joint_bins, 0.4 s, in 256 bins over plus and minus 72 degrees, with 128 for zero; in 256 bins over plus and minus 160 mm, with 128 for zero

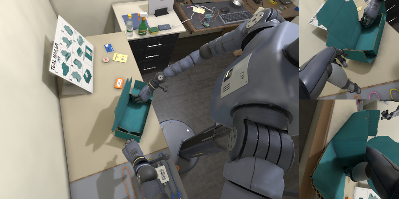R joints 18 26 -62 74 96 -14 -127, 464 -29 839, 67 19 -71, -20 98 7, 0, tips 16 41 123, 20 52 125, 4 52 124, -12 52 121, -28 53 109. L joints -15 75 -36 119 28 -16 23, 333 286 962, 7 -5 -100, -79 61 -8, 77, tips 15 9 124, 19 -101 125, 4 -66 117, -11 -49 105, -21 -40 87. Torso joints 923. Base. Camera 313 380 1747, 6 -44 -90, -92 -38 12

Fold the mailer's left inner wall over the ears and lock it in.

128 128 128 128 128 128 128 0 128 128 128 128 128 128 128 128 128 128 128 128 128 128 128 128 128 128 128 128 128 128 255 128 129 128 128 126 128 128 117 128 128 107 129 126 97 128 128 128 128 128
